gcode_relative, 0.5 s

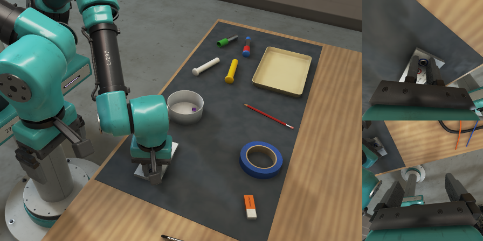R 596 -320 232, 0 0 -100, 0 -100 0, 94. L 672 -125 24, 0 0 -100, -90 -45 0, 21. Camera 980 -569 723, -33 64 -70, 87 49 3

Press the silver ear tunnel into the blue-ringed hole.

T2 G91 G1 X12.1 Y5.6 Z-3.2
